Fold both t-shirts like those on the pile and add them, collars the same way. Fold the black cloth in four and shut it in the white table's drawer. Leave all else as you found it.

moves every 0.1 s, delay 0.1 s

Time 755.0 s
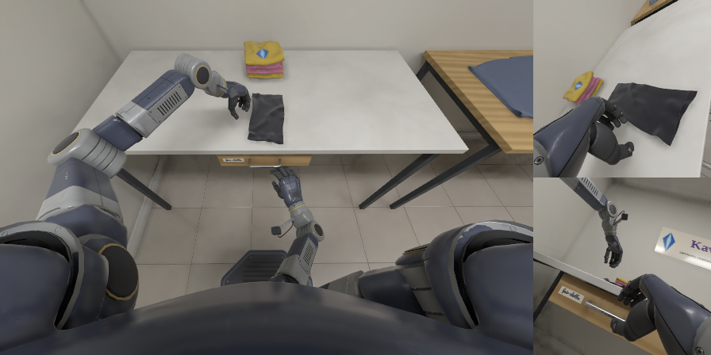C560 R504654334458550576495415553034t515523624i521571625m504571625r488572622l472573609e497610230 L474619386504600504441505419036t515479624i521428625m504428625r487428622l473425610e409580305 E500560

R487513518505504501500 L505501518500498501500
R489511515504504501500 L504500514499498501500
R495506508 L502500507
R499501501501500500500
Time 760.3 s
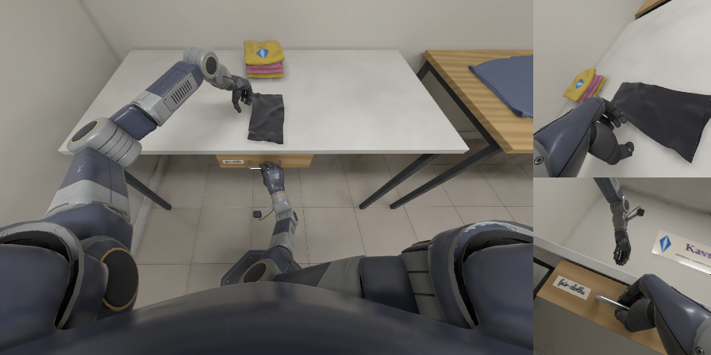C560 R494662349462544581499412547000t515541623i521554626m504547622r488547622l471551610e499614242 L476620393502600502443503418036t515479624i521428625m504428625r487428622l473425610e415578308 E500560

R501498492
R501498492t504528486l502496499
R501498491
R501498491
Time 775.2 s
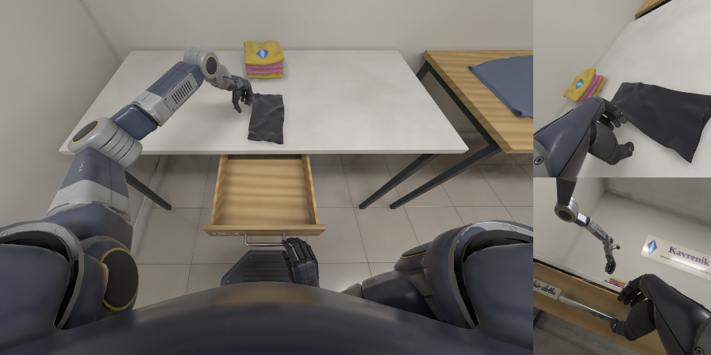C560 R516654269462550578501416555035t515522625i521571626m504571625r488572622l472574609e489596222 L476620394502600502443503418036t515479624i521428625m504428625r487428622l473425610e415578309 E500560

R537491497501505497500
R537491497502505497500
R536492499501504497500
R534491507499504497500
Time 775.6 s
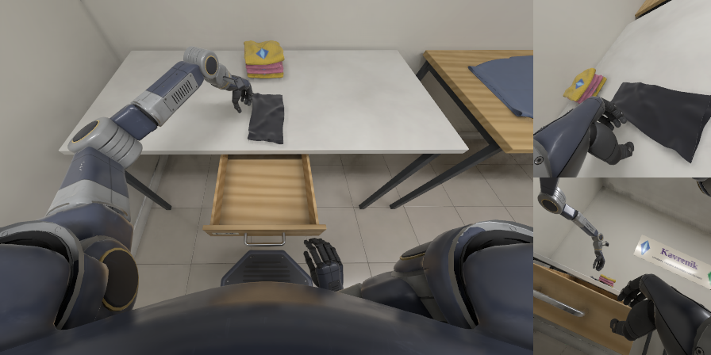C560 R532650268470550581501415553035t515522625i521571626m504571625r488572622l472574609e493603223 L476620394502600502443503418036t515479624i521428625m504428625r487428622l473425610e415578309 E500560

R532489516497503498500e506508500
R530488520496503498500e506507499
R531487520495503498500e507510503
R531487520495503498500e510511501
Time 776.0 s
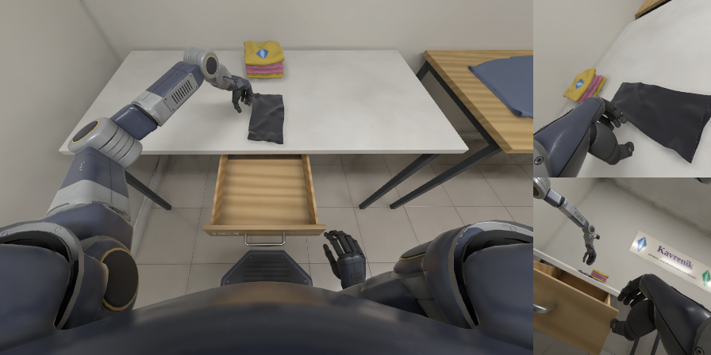C560 R547645274476555580500417556035t515522625i521571626m504571625r488572622l472574609e496607223 L476620394502600502443503418036t515479624i521428625m504428625r487428622l473425610e415578309 E500560

R531488520496503499500e513512497
R530489520496503499500
R528488521496502498500
R515485526494499497500
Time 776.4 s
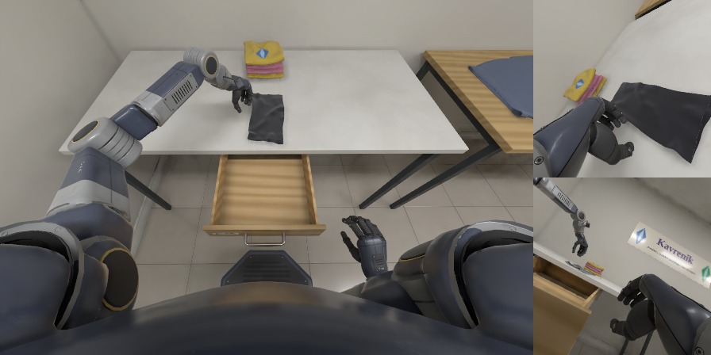C560 R560640283480561577501422562035t515522625i521571626m504571625r488572622l472574609e502613223 L476620394502600502443503418036t515479624i521428625m504428625r487428622l473425610e415578309 E500560

R501484533492496497500
R494483536491495497500e507506500
R492483536492495497500e510510506
R493483536492496497500e517514504
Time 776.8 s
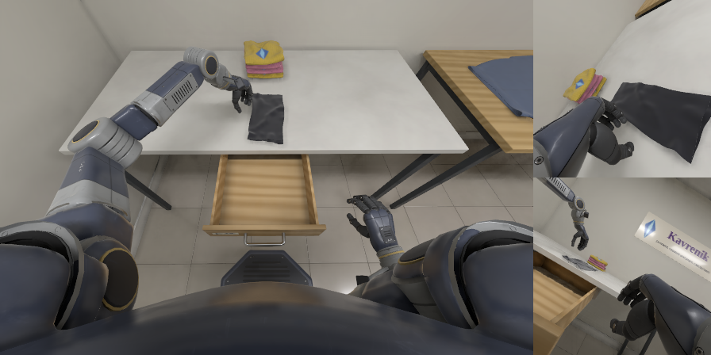C560 R563634297479570568494430571035t515522625i521571626m504571625r488572622l472574609e507617222 L476620394502600502443503418036t515479624i521428625m504428625r487428622l473425610e415578309 E500560

R494483536492495497500e527518500
R493482536492495497500e537522503
R493482536491495497500
R493483536491495496500
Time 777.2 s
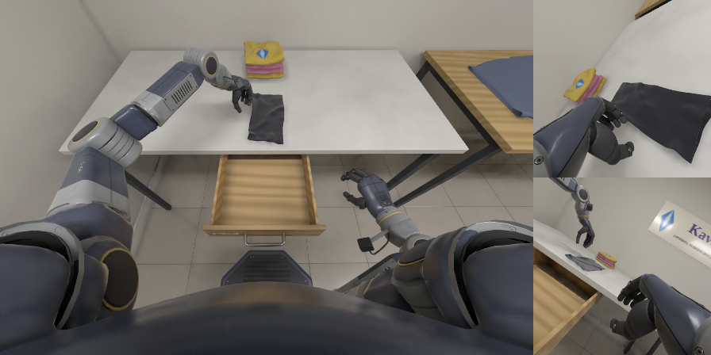C560 R560626315478580555484441579035t515522625i521571626m504571625r488572622l472574609e524628225 L476620394502600502443503418036t515479624i521428625m504428625r487428622l473425610e414579308 E500560

R492484537492495496500
R486489538493495497500
R480495539493495496500
R477498540494495495500
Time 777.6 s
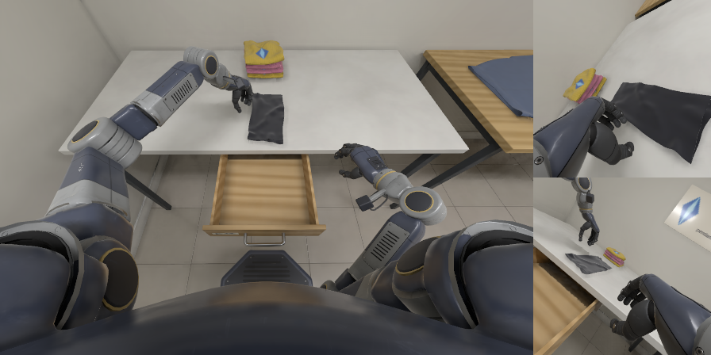C560 R556621329478587544476451584035t515522625i521571626m504571625r488572622l472574609e542635234 L476619394502600502443503418036t515479624i521428625m504428625r487428622l473425610e414578308 E500560

R476499540494495495500
R477499539493495495500
R477498539493495495500
R477499540494494496500
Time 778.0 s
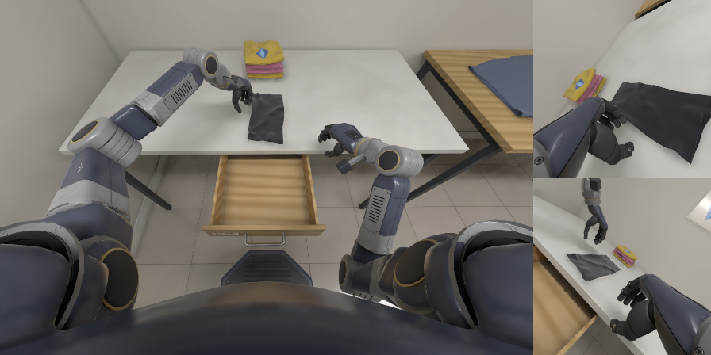C560 R545620349482593532465464586035t515522625i521571626m504571625r488572622l472574609e564634258 L476619394502600502443503418036t515479624i521428625m504428625r487428622l473425610e414578308 E500560

R477499540494494496500
R477499539494495495500
R477499539493495495500e512473549
R477499540493495495500
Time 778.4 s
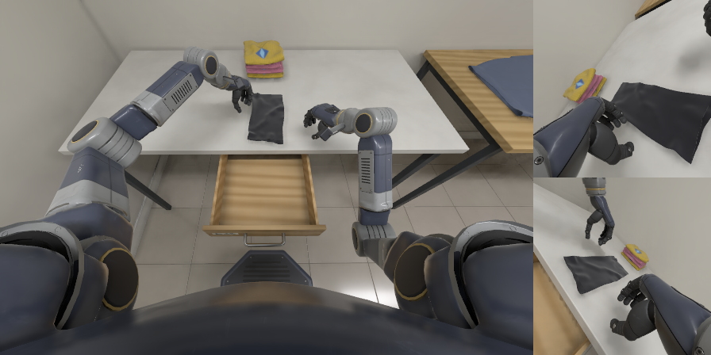C560 R536619364486596523457473586035t515522625i521571626m504571625r488572622l472574609e570627274 L476619393502600502443503418036t515479624i521428625m504428625r487428622l473425610e414578308 E500560

R477499540494495495500
R477499539494495495500
R477499539494495495500
R477499540494494496500
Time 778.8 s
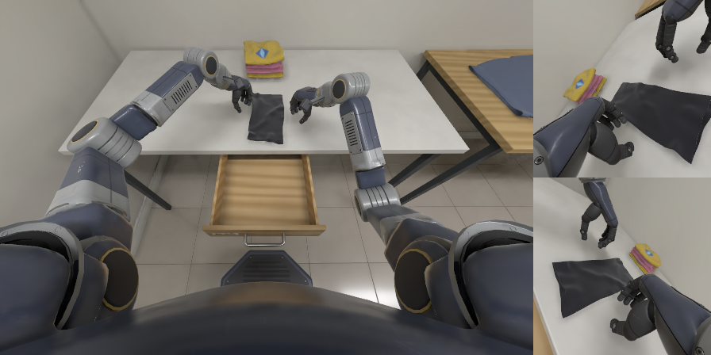C560 R526619381492599512449486585035t515522625i521571626m504571625r488572622l472574609e570613294 L476620393502600502443503418036t515479624i521428625m504428625r487428622l473425610e414578308 E500560

R479499537494495496500
R487499522496497497500
R496500505499499499500
hold
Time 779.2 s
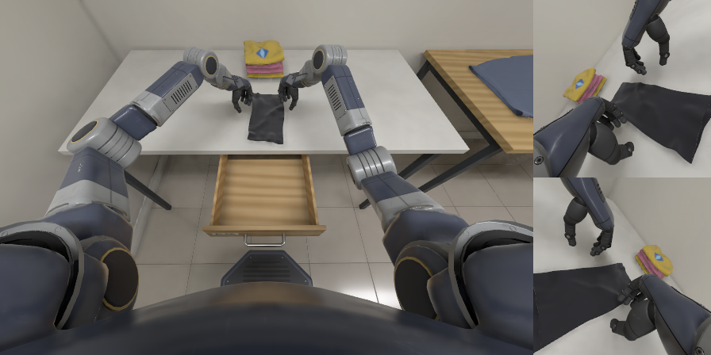C560 R518618396497600503443496582035t515522625i521571626m504571625r488572622l472574609e563597308 L476620393502600502443503418036t515479624i521428625m504428625r487428622l473425610e414578308 E500560

hold
hold
hold
R500501500
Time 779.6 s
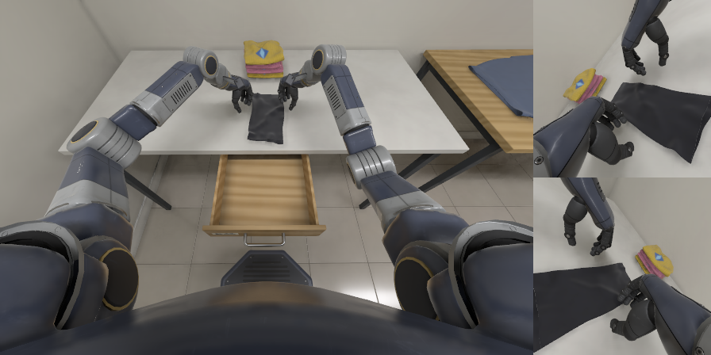C560 R518618396497600503443496582035t515522625i521571626m504571625r488572622l472574609e562598308 L476619393502600502443503418036t515479624i521428625m504428625r487428622l473425610e414578308 E500560

hold
hold
hold
R496505502500501501500t500497500i500503500m500503500r500502500l500503500 L505505504500498500500t500502500i500498500m500498500r500498500l500498500
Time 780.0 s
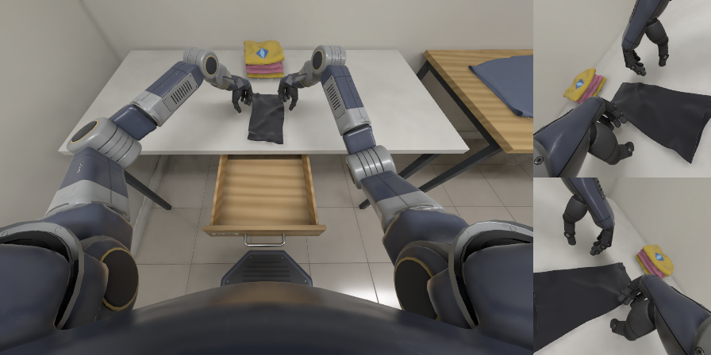C560 R518619396497600503443496582035t515522625i521571626m504571625r488572622l472574609e562598308 L476620393502600502443503418036t515479624i521428625m504428625r487428622l473425610e414578308 E500560

R493511505499503502500 L510510509499496499500
R493514506498504502500m500502500r500502500 L511513511498496498500
R493512507498504502500 L511512511498496498500
R492512506498504502500 L511511511499496498500
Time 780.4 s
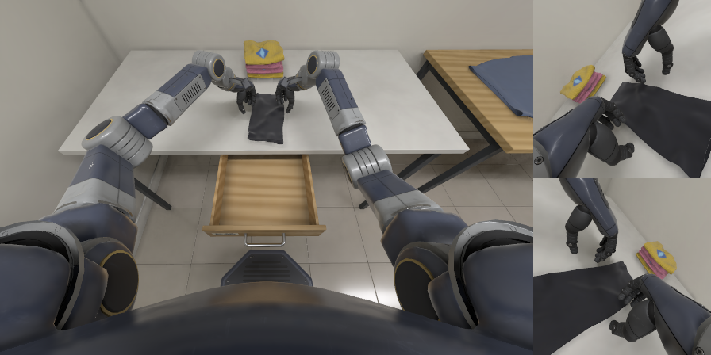C560 R515624398495600501447497584040t515519625i521574626m504574625r488574622l472576609e560598308 L479624397504600500448502415039t515480624i521426625m504426625r487426622l473423610e419579310 E500560

R492512506499504502500 L511511511499496498500
R493512506499503502500 L511511511499496498500
R493512505499503502500 L511511509499496498500
R496510503 L507509505
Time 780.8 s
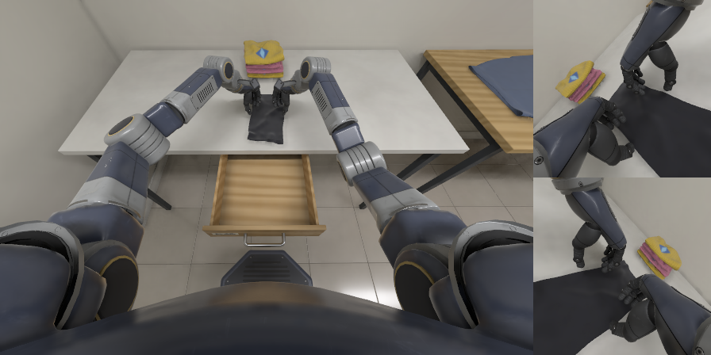C560 R511629402492600499451497587040t515519625i521574626m504574625r488574622l472576609e556596309 L485629403507600498453502412039t515481624i521426625m504426625r487426622l473423610e428580313 E500560

R499508501500501501500 L502508502
R500507500 L499507500
R500507499 L500507499
R500507499 L500507499
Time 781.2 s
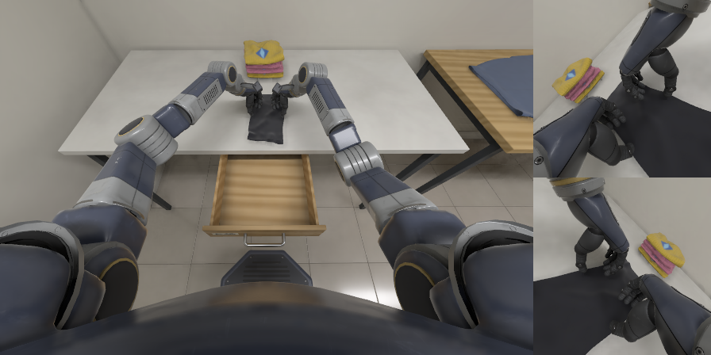C560 R510633403491600498452497588040t515519625i521574626m504574625r488574622l472576609e555596309 L486633404508600498454502411039t515481624i521426625m504426625r487426622l473423610e432581313 E500560

R500507499 L500506499
R500504499 L500503499
hold
Lr500499499
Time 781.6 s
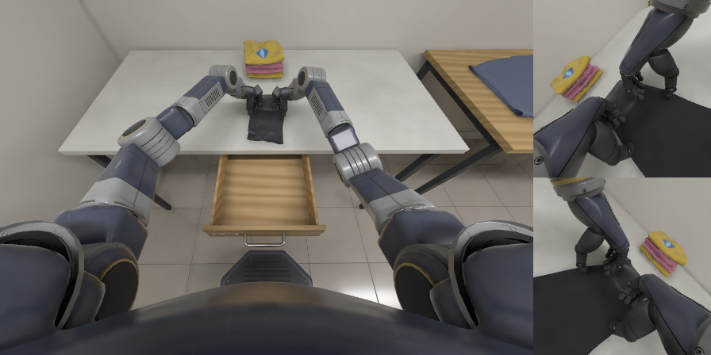C560 R510636403491600498452497588040t515519625i521574626m504574625r488574622l472576609e554597309 L486636405508600498454502411039t515481624i521426625m504426625r487426621l473423610e433582313 E500560

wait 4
R500498498 Lr500500501
hold
hold
hold
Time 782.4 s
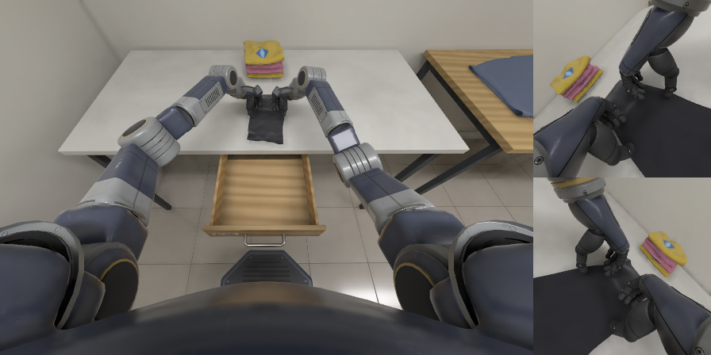C560 R510636403491600498452497588040t515519625i521574626m504574625r488574622l472576609e554597309 L486636405508600498454502411039t515481624i521426625m504426625r487425622l473423610e433582313 E500560

R500500499 L500500498
R500502499500500499500 L500502498501500500500
R500502498 L500504498
R500503498500500499500 L500505498501500499500r501500499
R500503499 L500504498501500499500
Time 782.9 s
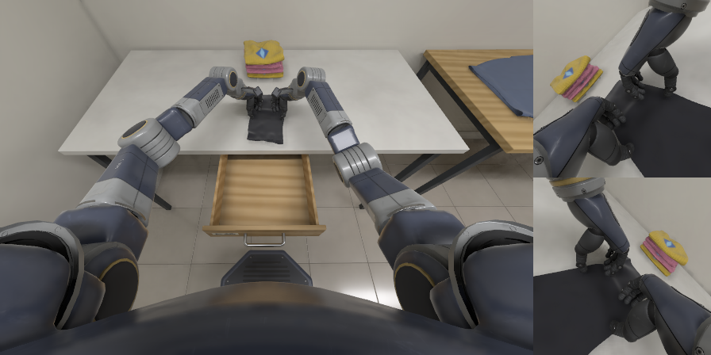C560 R510636403492600498452498588040t515519625i521574626m504574625r488574622l472576609e554597309 L486637405508600499454503411039t515481624i521426625m504426625r487425622l473423610e433583313 E500560

R500503499 L499502498
R500503499
hold
Rt499500499 Lr499500501
Rt499501499
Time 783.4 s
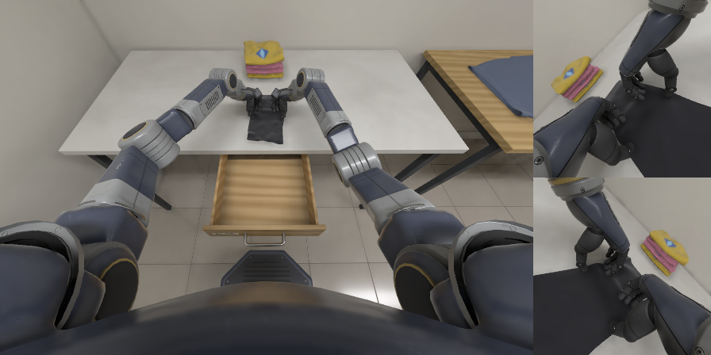C560 R510637403492600498452498588040t515519624i521574626m504574625r488574622l472576609e554597309 L486637405509600500454504411039t515480624i521426625m504426625r488425621l473423610e433584313 E500560

R500503498
L500502498t500500501
R500503499
hold
hold
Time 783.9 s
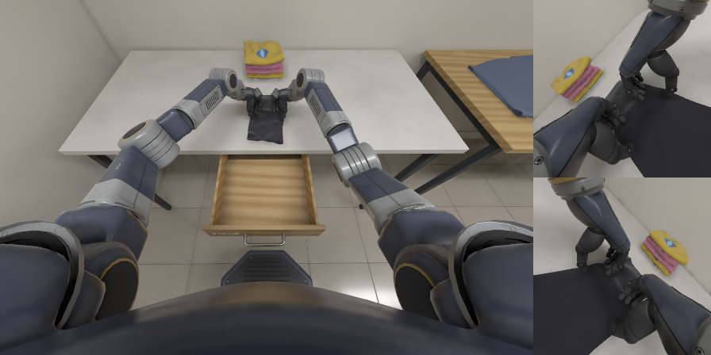C560 R510637403492600498453498588040t515519624i521574626m504574625r488574622l472576609e554597309 L486637405509600500454504411039t515480625i521426625m504426625r487425622l473423610e433584313 E500560

Rt499501501
Rt499502501 Lm499499500
Rm500501501 Lt501501500
L500503499499500501500
hold
L500502498r501501500
R500503498m500500499 Lm501500500
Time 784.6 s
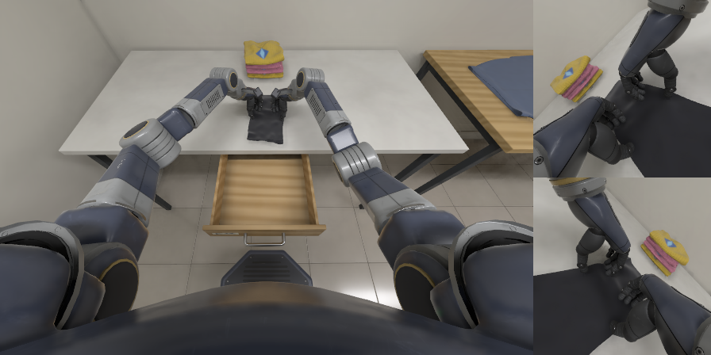C560 R510637403492600498453498588040t515519625i521574626m504574626r488574622l472576609e554597310 L486637405508600499454503411039t515480625i521426625m503425625r487425622l473423610e434583313 E500560

Lt500501499
hold
R501503499t500502499 Lm500501500
Rm500500501 Lr499500500
Lr499499500
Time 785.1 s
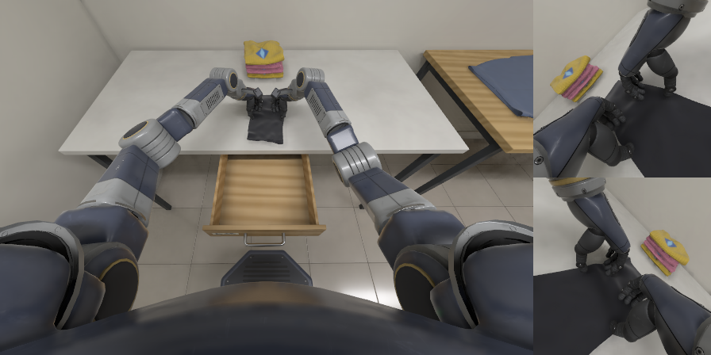C560 R510637403492600498452498588039t515520624i521574626m504574625r488574622l472576609e554597309 L486637405508600500454503411039t515481624i521426625m504426625r488426622l473423610e433583313 E500560

Lt500501501
hold
Rt500508500i500491500m500492500r500492500l500492500 Lt500493501i500509500m500508500r500509500l500507500
Rt500511500i500487500m500488500r500488500l500488500 L500502499t500488500i500512500m500512500r500512500l500510500
R500503498i500491500 L500503499t500493500i500506500m500505500r500506500l500507500
Rt501512498i500493498m500496499r500494500l501494500 Lt501484496i500506498m500503499r500506500l500507499
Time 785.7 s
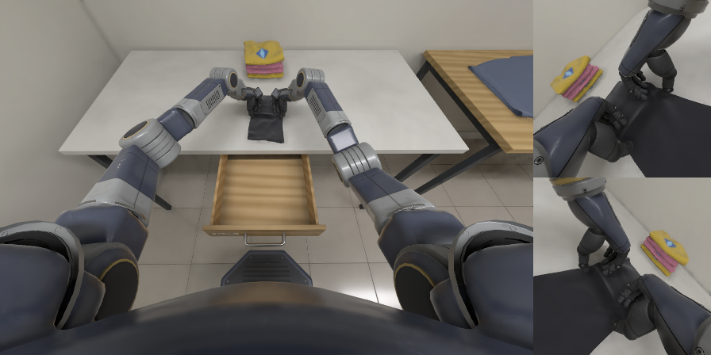C560 R510637403492600498452498588021t515528624i521563626m504564626r488564622l472566609e554597309 L486637405508600499454503411023t515473625i521436626m504435625r487435622l473432610e434583313 E500560

Rt502525491i500487495m500493497r500494500l500495500 Lt502473490i500513495m500507497r500505500l500506500
Rt503531487i500483494m500491497l500495500 L500503498t504466486i500517494m500510497l500505500
R501503498t502521491i500488496m500493498 Lt503477489
Rt502513494m500496499r500497500l500497500 Lt502483492i499512496r500502500l500502500
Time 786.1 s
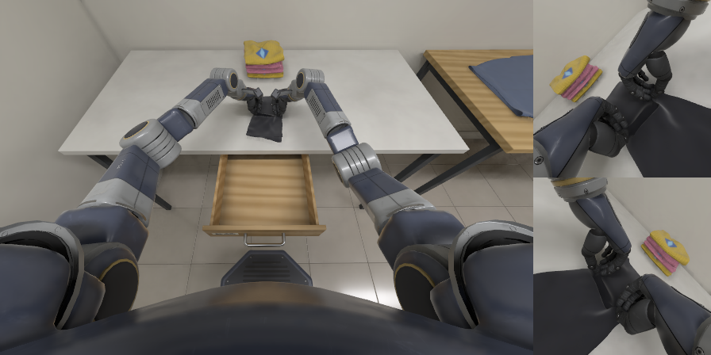C560 R510638403492600498452498588000t516544620i522558624m504558623r488559622l472561609e554597309 L486637405508600499454503411000t516455619i521442623m504440623r487439622l472438610e434583313 E500560

Rt501508497i499491497r500496500l500497500 L499503498t501486494i499512497m500505499r500503500l500503500
R501503499t500503499i499493498m500498500l500497500 Lt501490496i499510497r500503500l500503500
Rt500499501i499495499m500499501 Lt500494498i499508498m500503499r500503500l500503500
Rt499497502i499496500m500500501r500497499 Lt500498500i499506499m501502500r500503500l500503500
